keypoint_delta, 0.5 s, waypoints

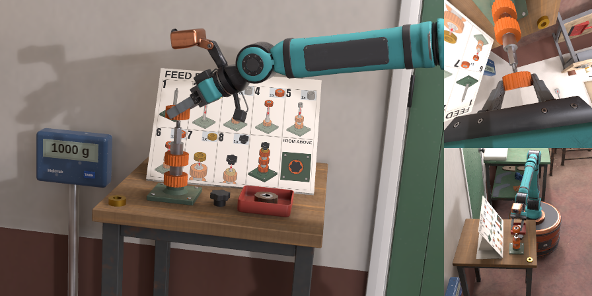R -80 321 1612, -77 58 27, -34 0 -94, 55. Base. Camera 528, 2 24 97, 100 -6 0

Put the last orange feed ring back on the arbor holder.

R500511501496500490503500509 B500500500
